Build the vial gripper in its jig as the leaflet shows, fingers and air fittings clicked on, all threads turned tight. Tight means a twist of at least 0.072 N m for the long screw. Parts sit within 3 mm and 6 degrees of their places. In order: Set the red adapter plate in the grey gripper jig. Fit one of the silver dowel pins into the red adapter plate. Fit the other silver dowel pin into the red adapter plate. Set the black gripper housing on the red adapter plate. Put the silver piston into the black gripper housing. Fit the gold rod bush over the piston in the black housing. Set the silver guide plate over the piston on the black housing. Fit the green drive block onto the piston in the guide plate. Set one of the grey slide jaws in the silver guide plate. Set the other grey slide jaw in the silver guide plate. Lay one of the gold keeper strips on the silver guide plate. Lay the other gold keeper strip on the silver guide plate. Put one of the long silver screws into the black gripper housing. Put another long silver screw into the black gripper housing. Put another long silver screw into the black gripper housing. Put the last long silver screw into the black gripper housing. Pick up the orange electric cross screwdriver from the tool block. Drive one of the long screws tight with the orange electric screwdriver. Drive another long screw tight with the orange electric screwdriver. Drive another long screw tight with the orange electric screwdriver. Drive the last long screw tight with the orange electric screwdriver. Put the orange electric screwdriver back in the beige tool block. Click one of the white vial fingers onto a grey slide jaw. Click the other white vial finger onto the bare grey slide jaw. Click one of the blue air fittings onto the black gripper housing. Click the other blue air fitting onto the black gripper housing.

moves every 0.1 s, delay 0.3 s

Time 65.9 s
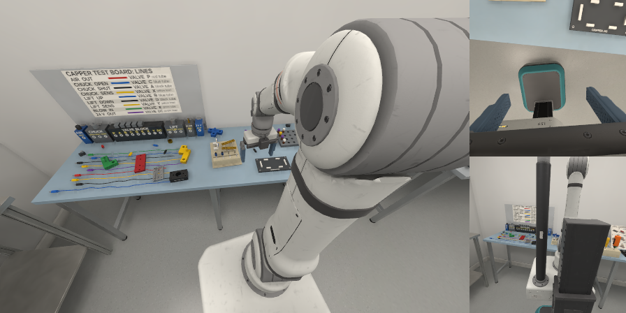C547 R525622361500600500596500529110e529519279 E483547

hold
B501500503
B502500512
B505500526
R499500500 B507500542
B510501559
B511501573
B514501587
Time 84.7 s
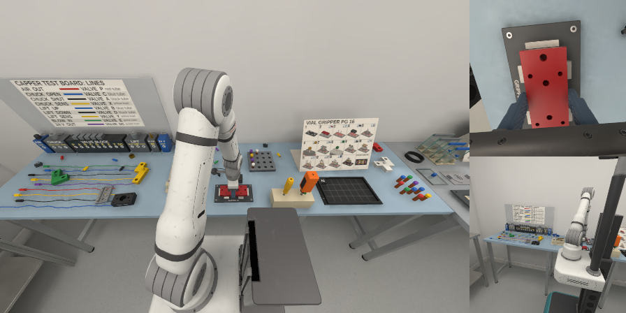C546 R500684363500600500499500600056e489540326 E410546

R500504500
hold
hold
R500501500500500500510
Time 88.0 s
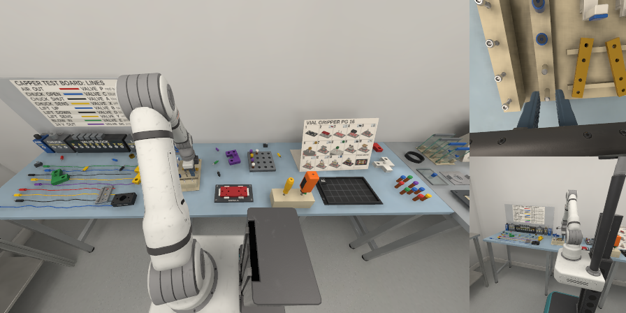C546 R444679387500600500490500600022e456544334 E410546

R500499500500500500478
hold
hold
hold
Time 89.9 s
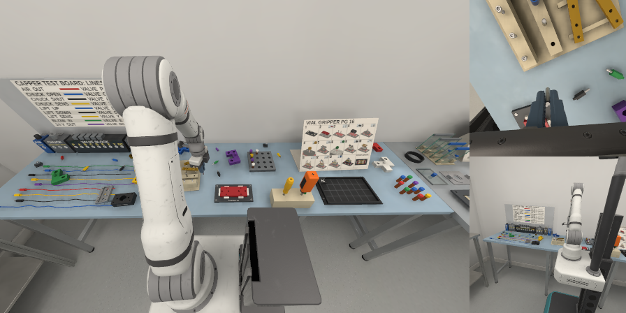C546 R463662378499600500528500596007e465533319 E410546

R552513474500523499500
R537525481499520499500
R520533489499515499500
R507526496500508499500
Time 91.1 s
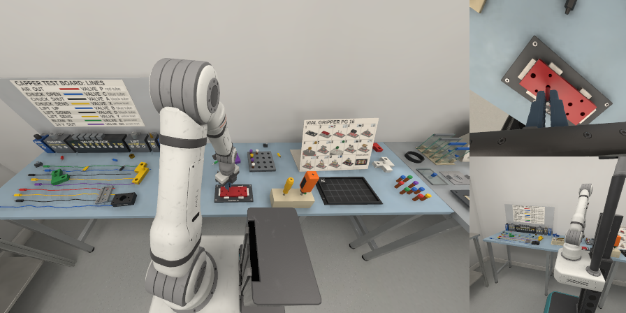C546 R494674363500600500570500572007e483534319 E410546

R500503500
R500503500
R500506500
R500507500
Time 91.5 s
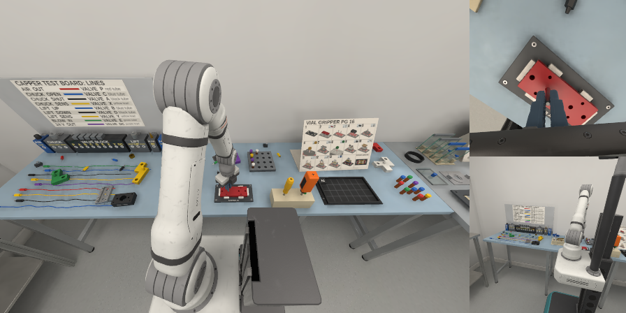C546 R494677363500600500570500572007e483535321 E410546

R500506500
hold
hold
R500501500500500500512
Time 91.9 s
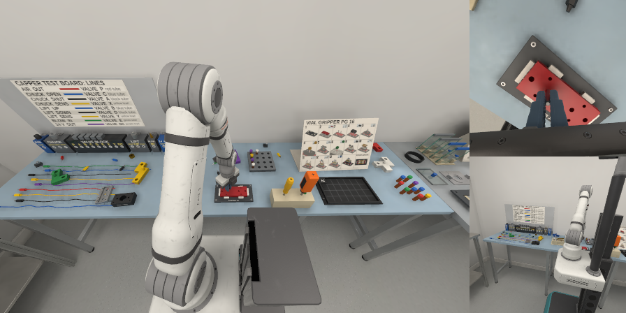C546 R494679363500600500570500572007e484536323 E410546

hold
hold
hold
R500493500
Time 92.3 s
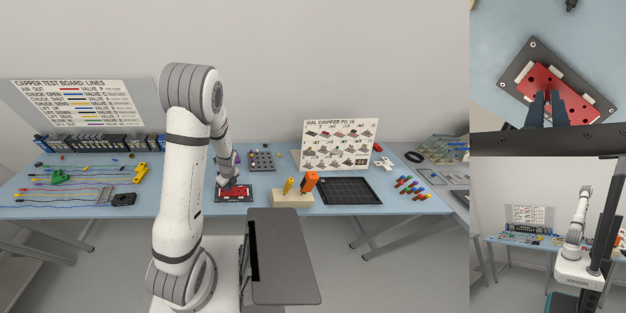C546 R494679363500600500570500572018e484536323 E410546

R500482500
R490471504500505500504
R473465511500514500500
R455470518500519500500
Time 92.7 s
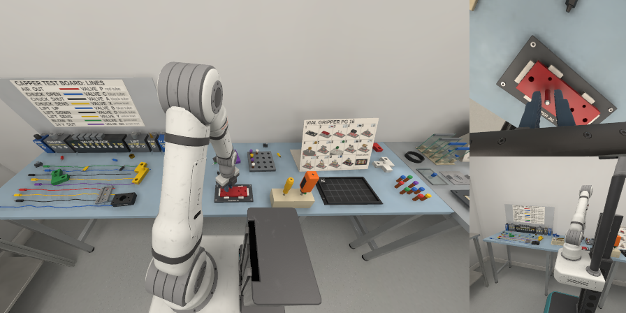C546 R494678363500600500570500572019e484536322 E410546

R443483523500520500500
R437495525499519500500
R436500527499519500500
R435501527500518500500
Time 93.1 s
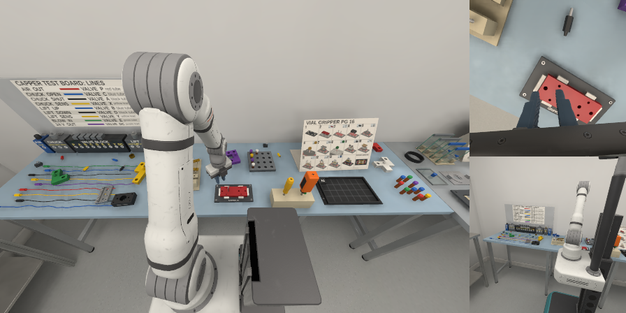C546 R479665369500600501584500554023e474530315 E410546

R435501526501518501500
R437506526501519501500
R441515525500521501500
R455517519500517501500
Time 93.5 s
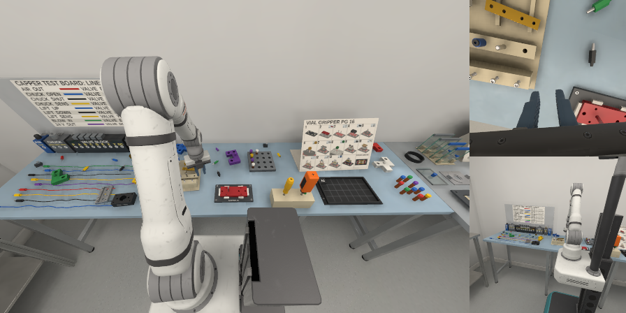C546 R456665378501600500594499534023e464533319 E410546

R477511510500509501500
R494503502
hold
hold
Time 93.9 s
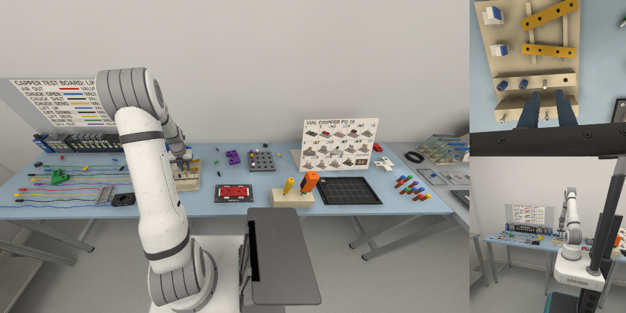C546 R435670386500600500600500509023e452540328 E410546

R500514501
R501525500
R501529500
R500521500
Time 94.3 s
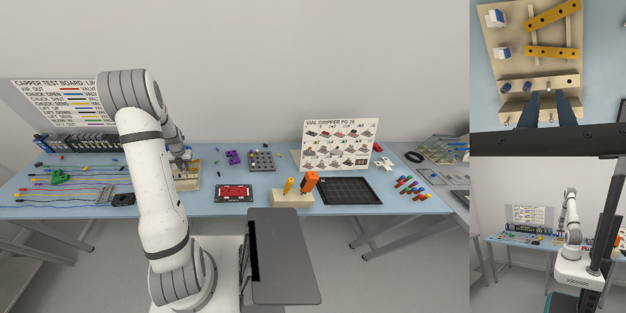C546 R434670387500600500600500509023e452540328 E410546

R500512500
R500505500
hold
hold
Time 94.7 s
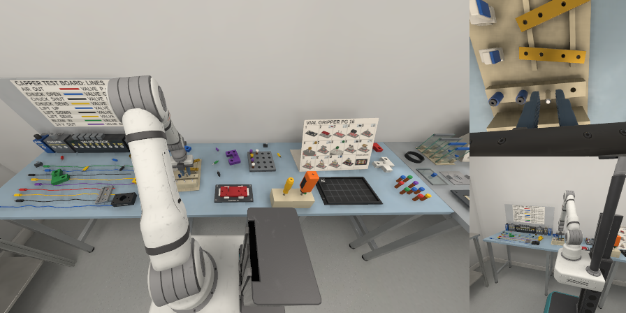C546 R434680387499600500600501509023e451545334 E410546

R500500500501500500478
hold
hold
hold
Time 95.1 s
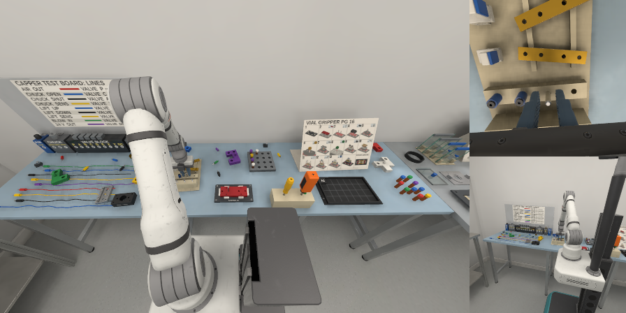C546 R434681387499600500600501509023e450546335 E410546

hold
hold
hold
hold
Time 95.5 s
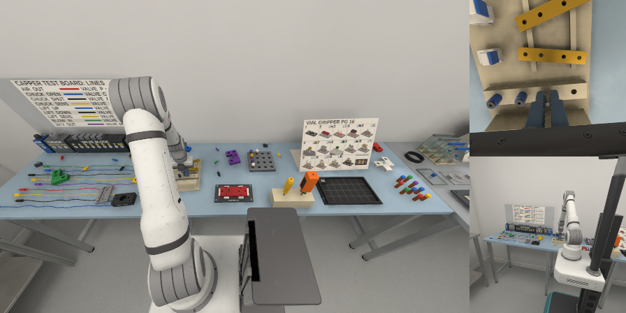C546 R434681387499600501600500509007e450546334 E410546

R500488500
R502476500
R510463497
R521458493500501500500
R539466487499502500500
R554479482499502500500
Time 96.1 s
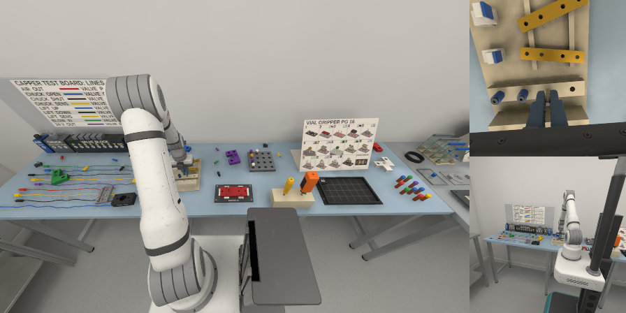C546 R435677387499600501600500509007e451543332 E410546

R563492479
R564497478500501499500
R564500478500502499500
R565500479500502499500
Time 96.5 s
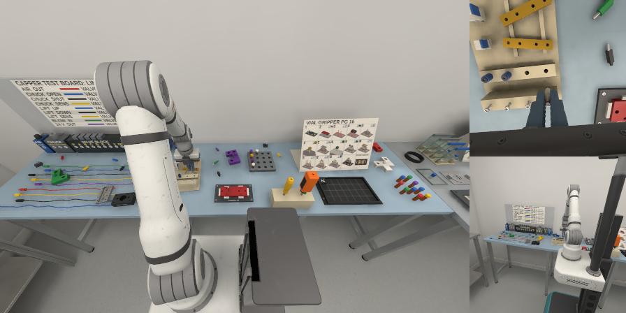C546 R449663382499600501600501507007e460534321 E410546

R565500479
R565501479500501499500
R564506479500502499500
R561513481
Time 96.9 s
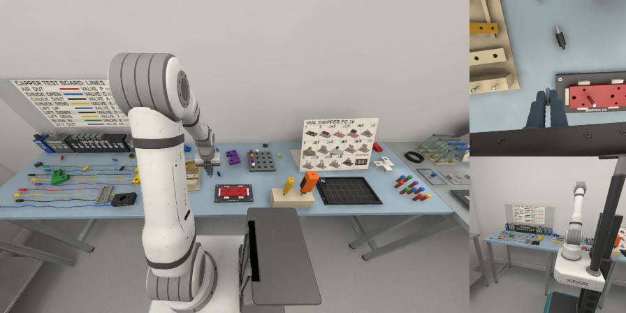C546 R478662373499600501600501505007e475530314 E410546

R545526485500502499500
R528534491
R512527496
R504512499
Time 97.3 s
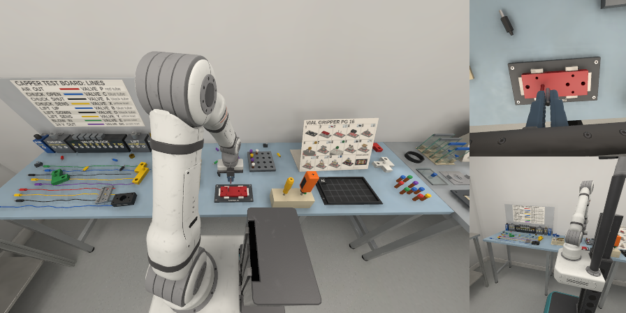C546 R500665366499600501600501503007e484530313 E410546

R500502499500500500500
hold
R500500501
hold
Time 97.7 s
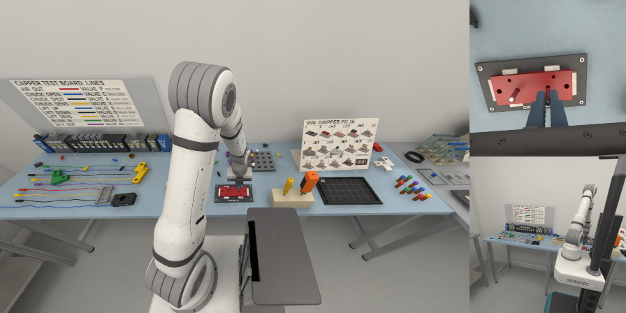C546 R508674363500600501600500502007e490535318 E410546

hold
R500503500
R500506501
R500506501
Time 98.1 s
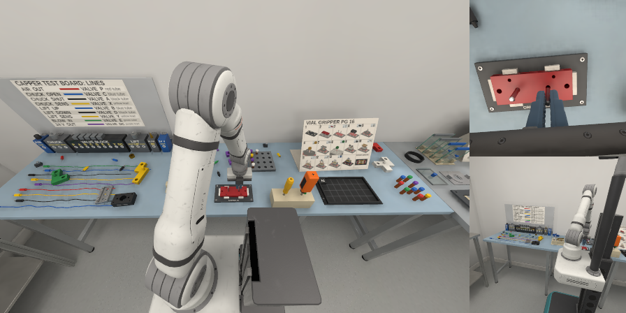C546 R508674363500600501600500502007e490535319 E410546

R500504500
R500503499
R500503500
R500506500
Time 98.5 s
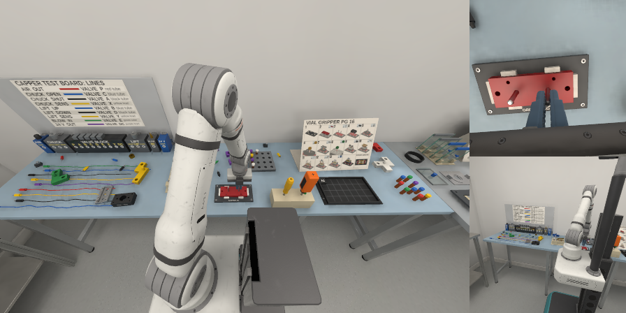C546 R508676363500600501600500502007e490536320 E410546

R500507500
R500506500
hold
hold
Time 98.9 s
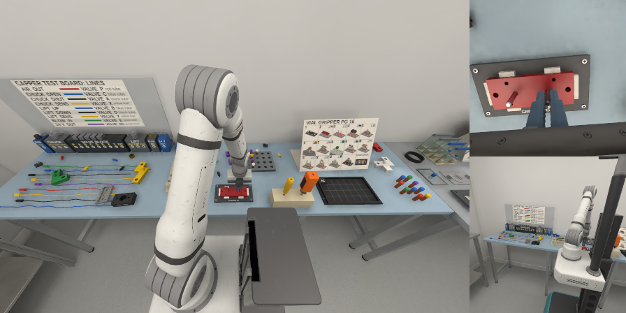C546 R508678363500600501600500502007e491537321 E410546

R500501500500500500512
hold
hold
hold
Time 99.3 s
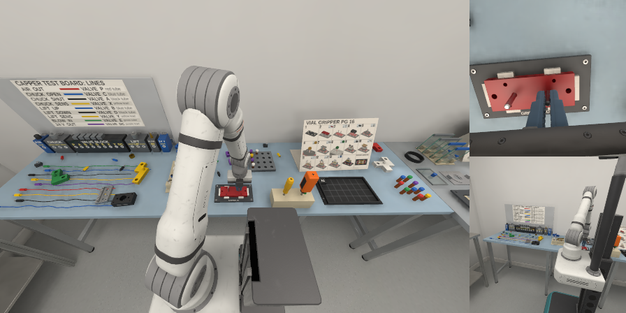C546 R508679363500600501600500502007e492538322 E410546

R500493500
R500483500
R490471499500500500540
R474462498500499500540
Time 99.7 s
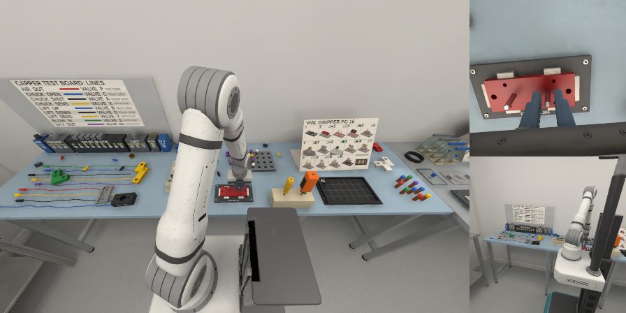C546 R508679363500600501600500502019e491537322 E410546

R456465497500498500540
R442477496500498500540
R434491495500499500540
R432497495500499500540
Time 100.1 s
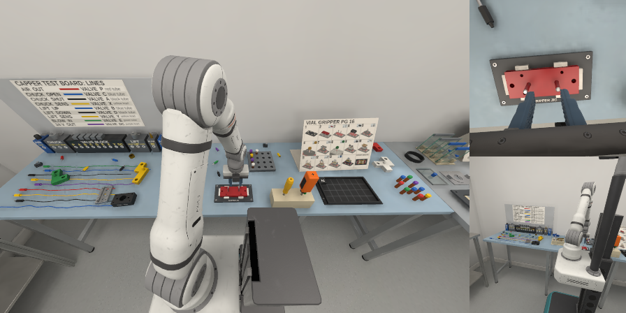C546 R501667363500600501600500502041e486532315 E410546

R431500495500499500540
R431500495500499501536
R431501495499499501500
R431501495499498501500
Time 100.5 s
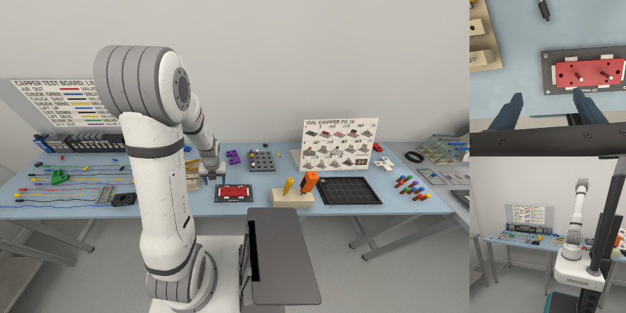C546 R475663361501600501600499504077e473527308 E410546

R431501496
R431500496500499501500
R431500496500499501500
R431501495
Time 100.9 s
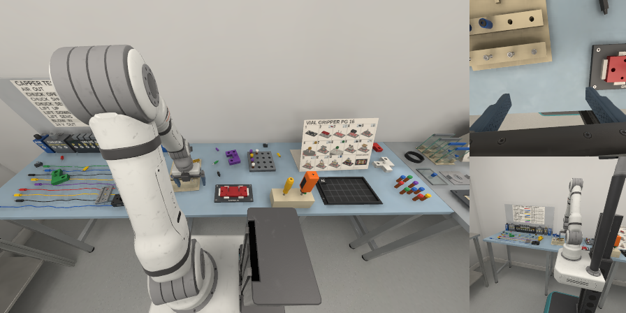C546 R447663358501600501600499507108e461527307 E410546

R430501495500499501500
R430501496500498501500
R430500496
R431501496
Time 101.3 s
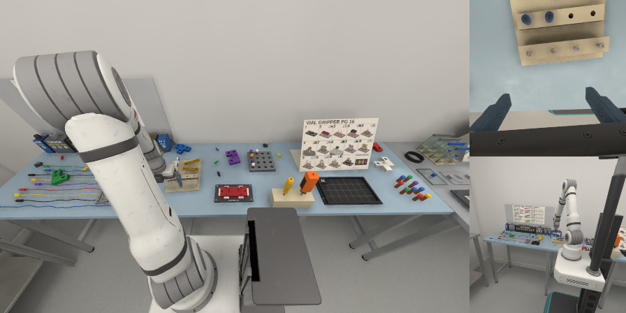C546 R420663356501600501600499508108e449529307 E410546

R431501496500499501500
R430502496499498500500
R432507496
R435515496500499501500
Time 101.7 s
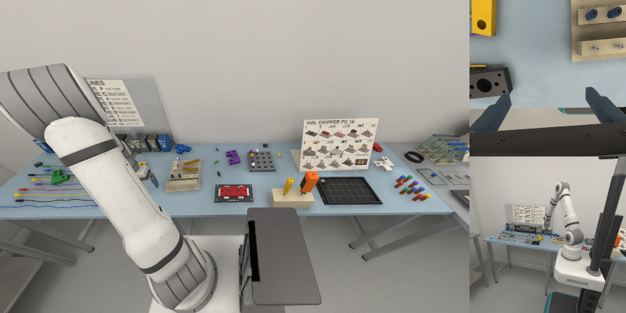C546 R392663354500600501600500509108e436533308 E410546

R451516497500499501500
R474510498
hold
hold
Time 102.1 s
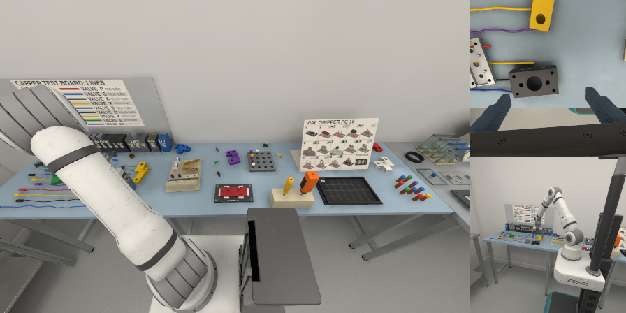C546 R364667351501600500599499512108e418544310 E410546

hold
R500515499500500501500
R500528498
R500536498500499501500
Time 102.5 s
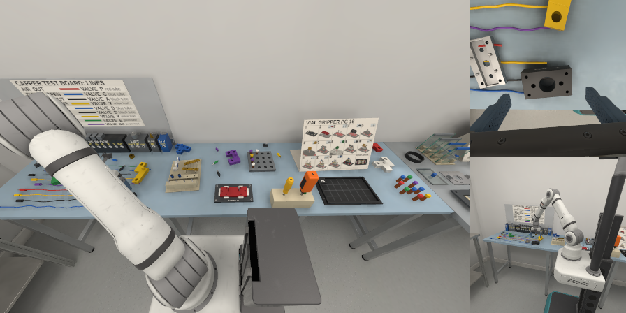C546 R362668351500600500599500512108e416545310 E410546

R499532499
R500527499
R500521500
R500513500
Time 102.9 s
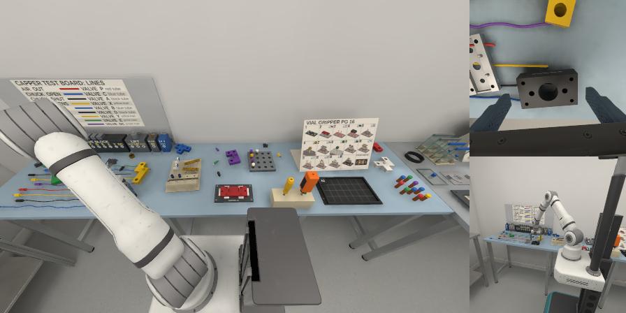C546 R362680351499600500599501513108e411551314 E410546

R500505500
hold
hold
R500500500500500500460
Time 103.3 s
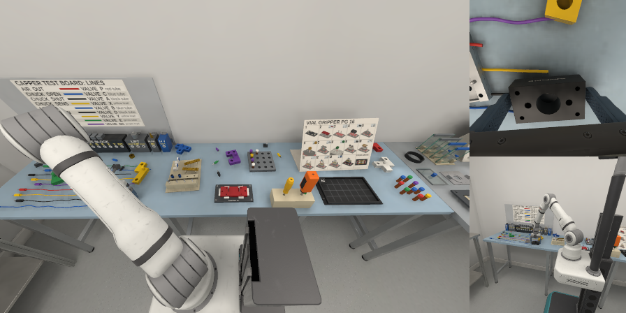C546 R362686351499600500599501513108e409554316 E410546

R500500500500500500460
R500500500500500500460
R500500500500500500460
R500500500500500500460
R500500500500500500490
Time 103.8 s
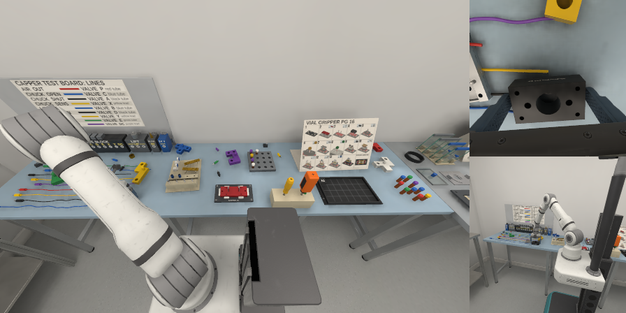C546 R362686351499600500599501513098e409554316 E410546

R500500500500500500490
R500500500500500500490
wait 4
R502481500
R505461500500501500500
R516445502
R531444502500502500500
